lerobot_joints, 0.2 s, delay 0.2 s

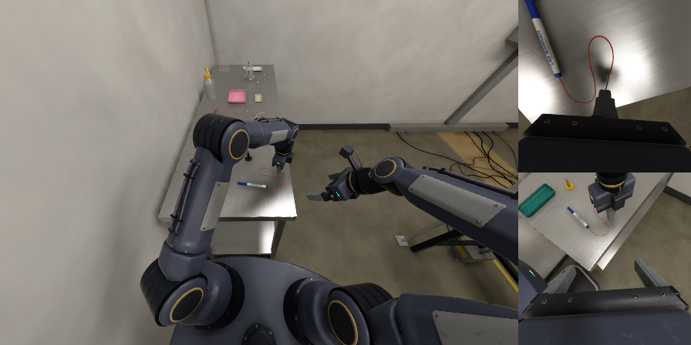R joints -15 -3 -12 126 11 35 -59, 391 -153 1014, 37 44 -82, 76 -64 0, 110. L joints -31 59 -10 69 -11 62 105, 548 -15 884, 0 0 -100, 96 -27 0, 0. Torso joints 487. Camera 47 9 1494, 61 9 -79, 14 -99 0
{"right_j1.pos": -14.7, "right_j2.pos": -2.5, "right_j3.pos": -12.3, "right_j4.pos": 125.8, "right_j5.pos": 10.8, "right_j6.pos": 34.9, "right_j7.pos": -59.2, "right_grip.pos": 100, "left_j1.pos": -30.5, "left_j2.pos": 58.5, "left_j3.pos": -10.2, "left_j4.pos": 68.6, "left_j5.pos": -10.8, "left_j6.pos": 62.2, "left_j7.pos": 104.6, "left_grip.pos": 0, "t1.pos": 487.1}

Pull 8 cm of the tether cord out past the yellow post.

{"right_j1.pos": -14.7, "right_j2.pos": -2.5, "right_j3.pos": -12.3, "right_j4.pos": 125.8, "right_j5.pos": 10.8, "right_j6.pos": 34.9, "right_j7.pos": -59.2, "right_grip.pos": 100, "left_j1.pos": -31.5, "left_j2.pos": 56.5, "left_j3.pos": -10.4, "left_j4.pos": 67.2, "left_j5.pos": -10.4, "left_j6.pos": 65.9, "left_j7.pos": 104.9, "left_grip.pos": 0, "t1.pos": 487.1}
